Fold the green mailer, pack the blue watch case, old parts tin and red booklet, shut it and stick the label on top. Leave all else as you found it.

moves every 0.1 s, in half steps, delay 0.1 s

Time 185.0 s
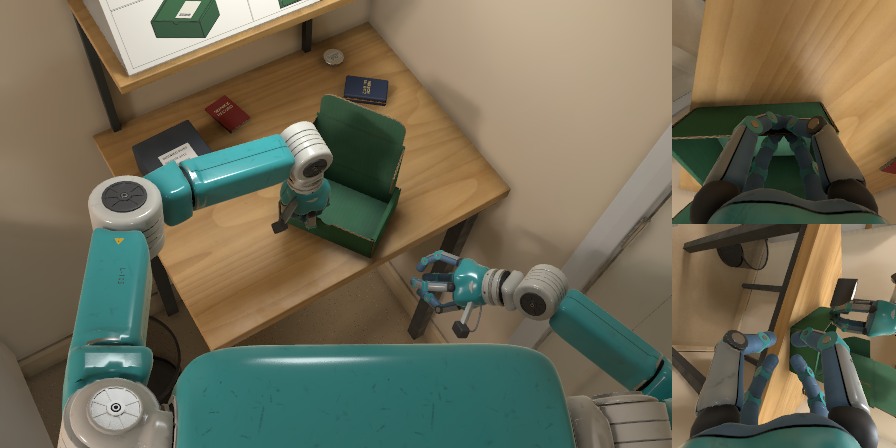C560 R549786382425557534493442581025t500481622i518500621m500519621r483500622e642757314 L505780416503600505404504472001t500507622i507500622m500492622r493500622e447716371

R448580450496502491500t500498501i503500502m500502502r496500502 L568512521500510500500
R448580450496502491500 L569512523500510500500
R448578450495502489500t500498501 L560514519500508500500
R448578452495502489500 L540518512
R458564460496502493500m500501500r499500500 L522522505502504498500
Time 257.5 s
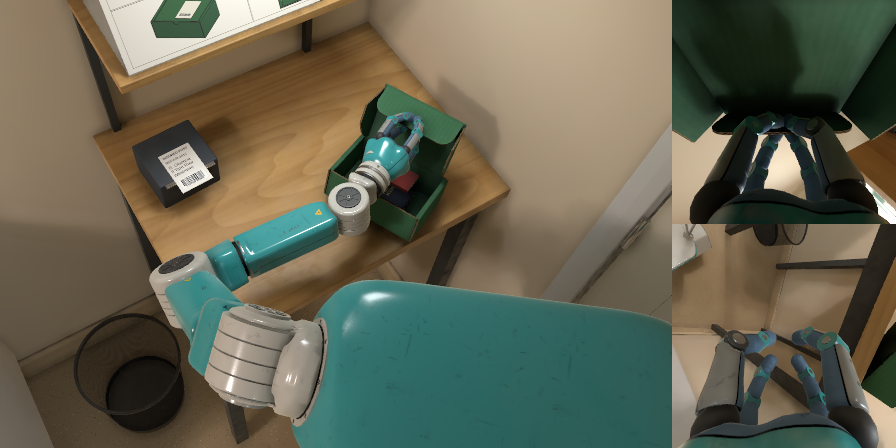C560 R578815378439567542501448585028t500479623i521500623m500521623r479500623e659772302 L547753446553498585441570539002t500507624i508500623m500492624r492500623e455756364

L484494475
L484492475498500500500
L484490475
L486488476500502500500
L493492485
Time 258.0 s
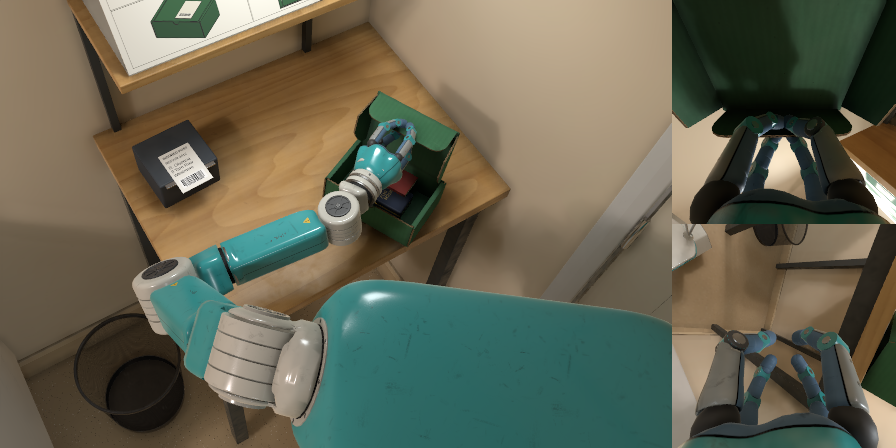C560 R578815378439567542501448585028t500479623i521500623m500521623r479500623e660772302 L543750440553498585441571539001t500506623i507500622m500492623r492500622e449755361

L497496495500500500500
hold
hold
hold
hold
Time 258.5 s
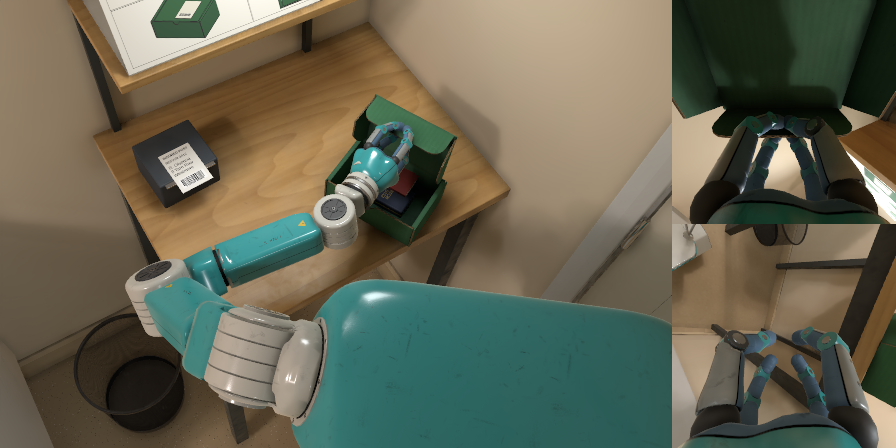C560 R578815378439567542501448585028t500479623i521500623m500521623r479500623e660772302 L542750439554498584441571539001t500506623i507500622m500492623r492500622e449755360

hold
L500500500
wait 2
Lt500479485i474500479m500530476r528500478
L500498500t500489494i486500491m500516490r515500491
L500496500t500501500i500500501m500500501r500500501
L500494500t500502500i502500500m500498500r498500500
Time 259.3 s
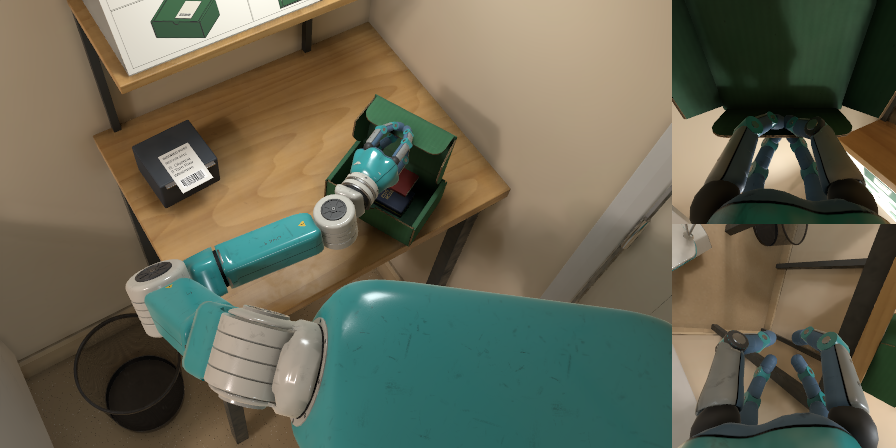C560 R578815378439567542501448585028t500479623i521500623m500521623r479500623e660772302 L542750439554498584441571539002t500507624i507500622m500492624r492500623e449755360

L500494500t500502500i503500500m500497500r497500500
L500494500t500503499i503500499m500497499r497500499
L500494498t500509499i509500499m500491499r491500499
L499494496495500503500t500519499i520500500m500482499r481500500
L496492491487500507500t500524500i524500501m500476499r474500500
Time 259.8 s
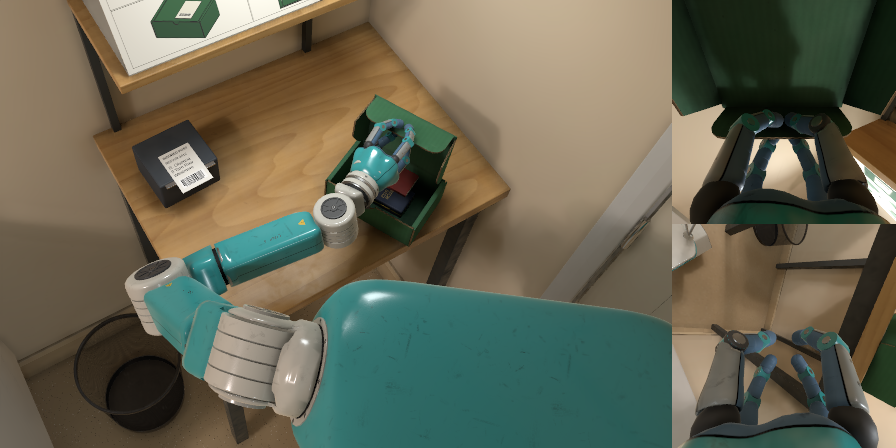C560 R578815378439567542501448585028t500479623i521500623m500521623r479500623e659772302 L542749439553499585441571539016t500515623i514500622m500485623r485500622e448753362

L491488486480500513500t500523500i524500501m500476500r475500501
L488488482473500516500m500484500r485500500
L487486480468500520500
L489484480466500522500t500502500r498500500
L490480484468500522500
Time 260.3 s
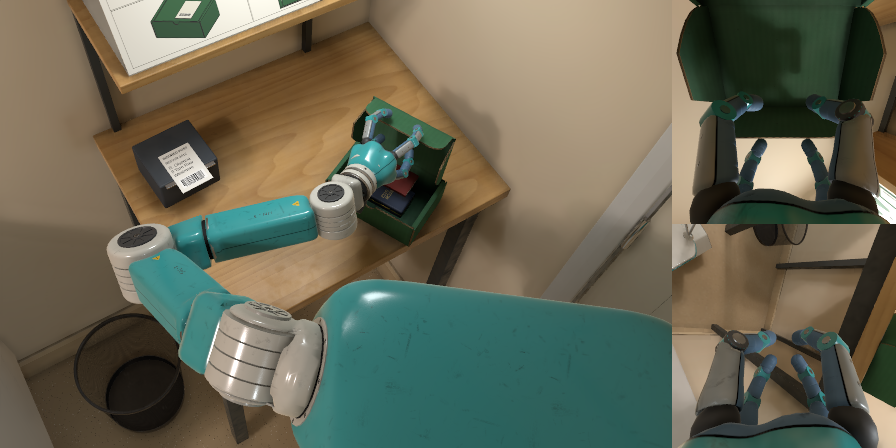C560 R578815378439567542501448585028t500479623i521500623m500521623r479500623e660772302 L539747435551525582431568522067t500541623i540500623m500460623r460500623e442736372

L493476489468498520500
L496472493468498520500e506420546
L499468494468500520500
L497466497466500520500
L497466497466500520500
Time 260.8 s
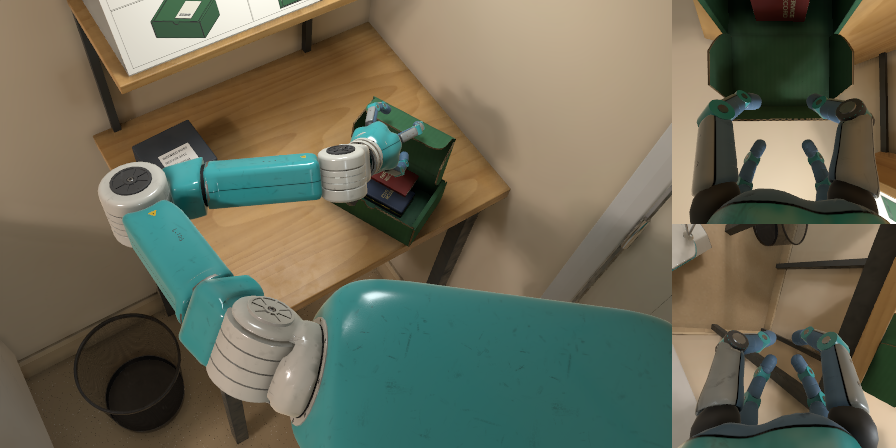C560 R578815378439567542501448585028t500479623i521500623m500521623r479500623e659772302 L538741432543557570418557503068t500541623i541500623m500459623r459500623e444715383

L502468500468500520500
L505474505468500520500
L509482512466500520500
L513486520466500520500
L516490525468500520500
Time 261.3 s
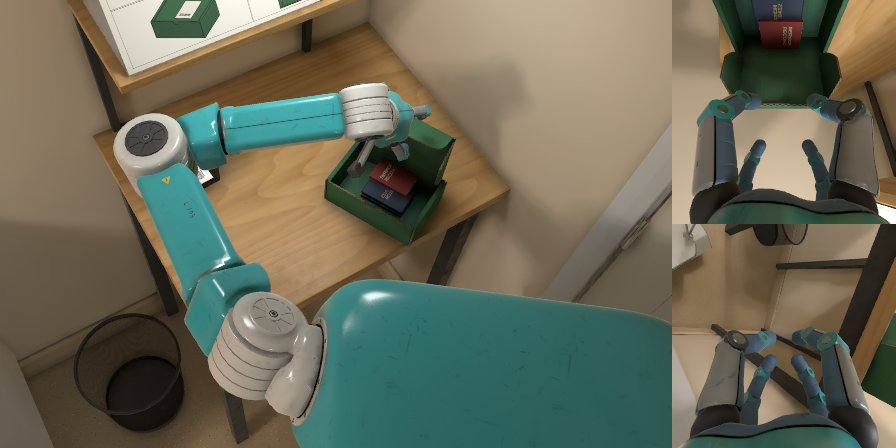C560 R578815378439567542501448585028t500479623i521500623m500521623r479500623e659772302 L538735433529583548409539487068t500541623i541500623m500459623r459500623e454703392

L518492527468500520500
L518494527468500520500
L519494529468500520500
L519494529468500520500
L516496527471500519500
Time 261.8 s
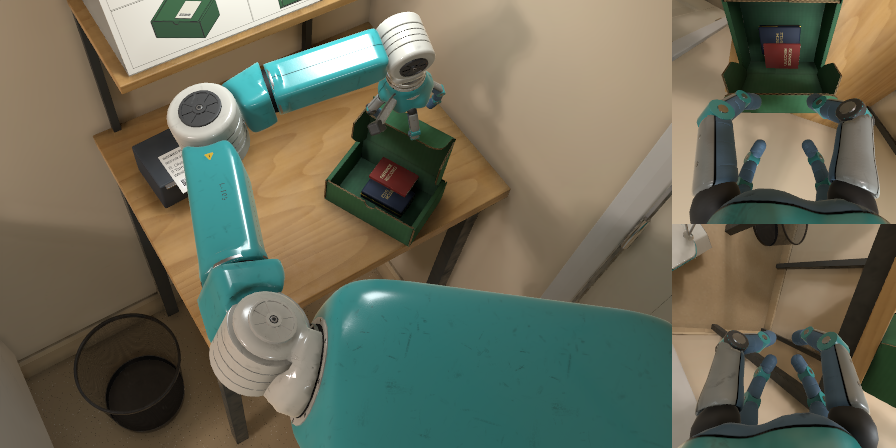C560 R578815378439567542501448585028t500479623i521500623m500521623r479500623e659772302 L543734440512597520404516479068t500541623i541500623m500459623r459500623e474696399

L510496516482500512500
hold
hold
hold
L497520497
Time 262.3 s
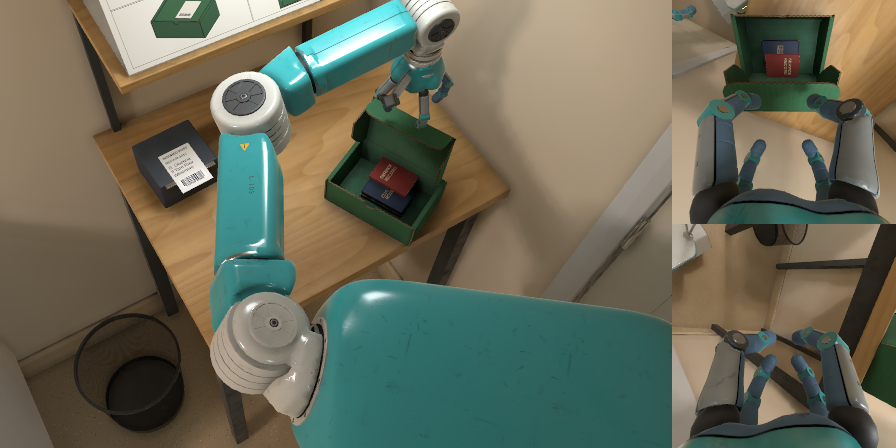C560 R578815378439567542501448585028t500479623i521500623m500521623r479500623e659772302 L544733443505599509403507478068t500541623i541500623m500459623r459500623e481694400

L496540493
L490544484500502500500
L484536477
L480530468
L477526464
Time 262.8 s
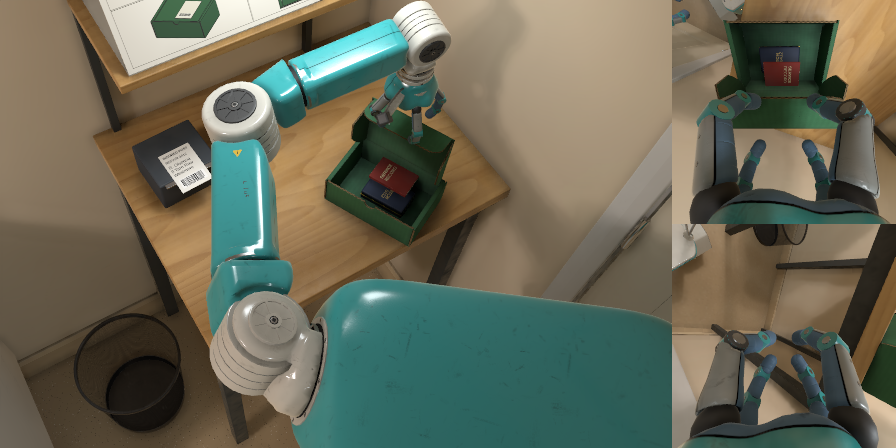C560 R578815378439567542501448585028t500479623i521500623m500521623r479500623e659772302 L542743439505599509403507479068t500541623i541500623m500459623r459500623e475701399

L479528464
L480534468502500498500
L483542469507500494500
L484550473514500491500
L485550479520500487500
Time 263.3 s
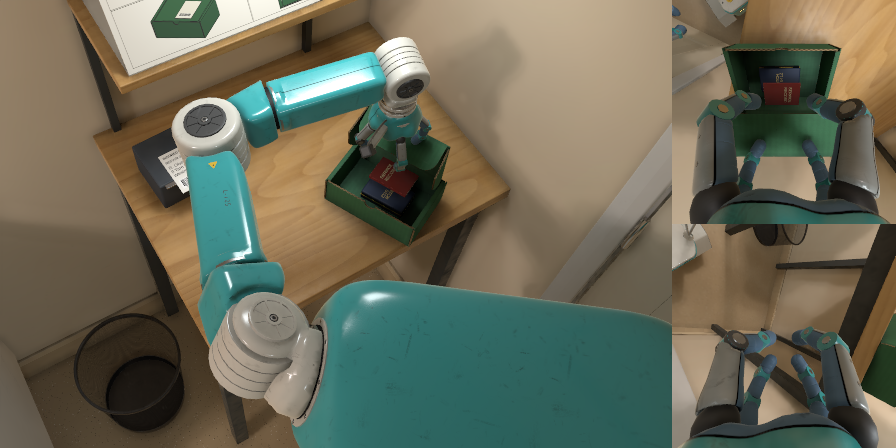C560 R578815378439567542501448585028t500479623i521500623m500521623r479500623e660772302 L537752431508599514403511479068t500541623i541500623m500459623r460500623e464708395

L487548480523500484500e447528475
L492544483523500484500e451528474
L495538487522500487500
L495534489520500487500
L494530491518500490500
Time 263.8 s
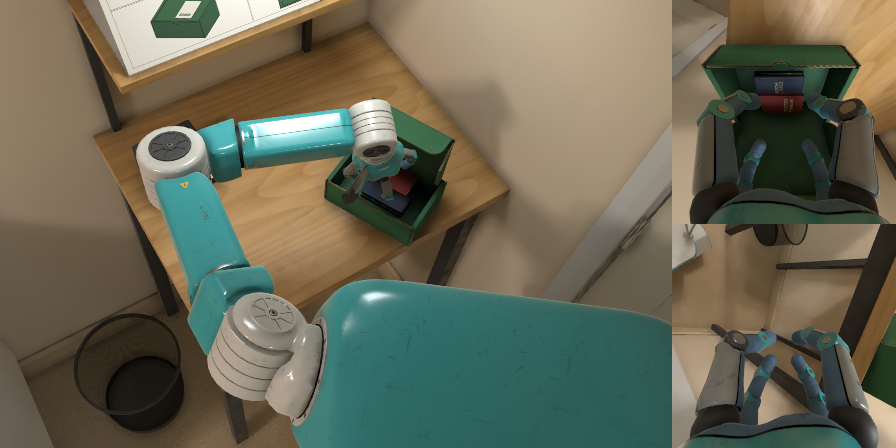C560 R578815378439567542501448585028t500479623i521500623m500521623r479500623e660772302 L534765427521592533405527483068t500541623i541500623m500459623r459500623e452716389

L496528491511500493500
L496528493
L497524497491500506500
L497518497480500513500
L499506496484500510500
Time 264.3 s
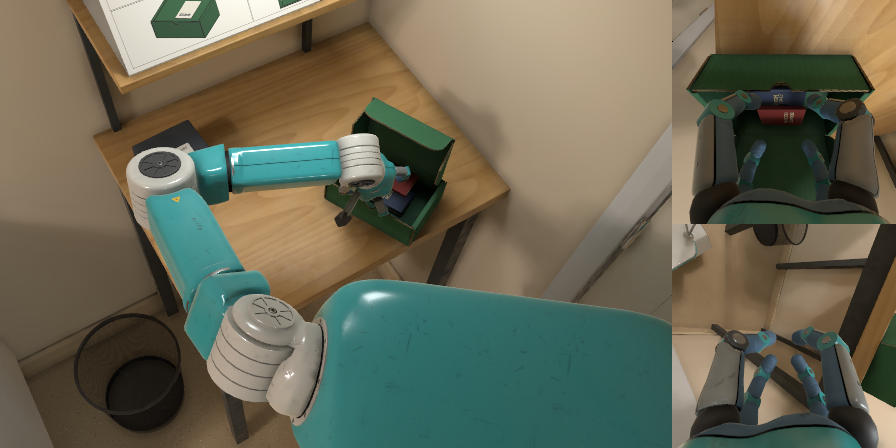C560 R578815378439567542501448585028t500479623i521500623m500521623r479500623e660772302 L533772426522591535406529483068t500541623i541500623m500459623r459500623e452719388

hold
hold
hold
hold
hold
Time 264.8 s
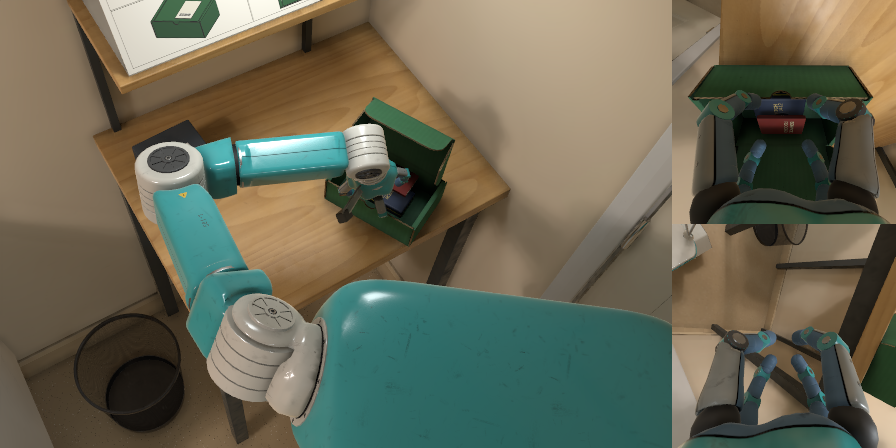C560 R578815378439567542501448585028t500479623i521500623m500521623r479500623e660772302 L533773425519593531405525482068t500541623i541500623m500459623r459500623e453719388

L493460487495500503500t500498500i496500500m500504500r504500500
L486422476491500506500t500490498i486500497m500514497r514500497
L486404476489500507500t500497500i495500500m500505500r505500500
L490404484491500506500t500489498i486500497m500515497r515500497
L497402497493500504500t500503501i506500501m500494501r494500501
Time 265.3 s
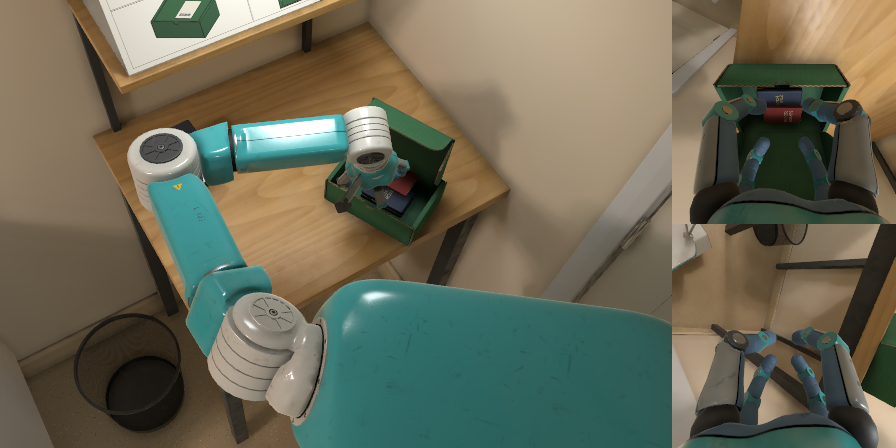C560 R578815378439567542501448585028t500479623i521500623m500521623r479500623e659772302 L531758421515596525404520480054t500535622i533500622m500467622r467500622e452708390

L506406509493500504500
L516420527491500506500m500491502
L528438543489500507500i504500501r496500501
L537468555486500509500
L541494562484500510500
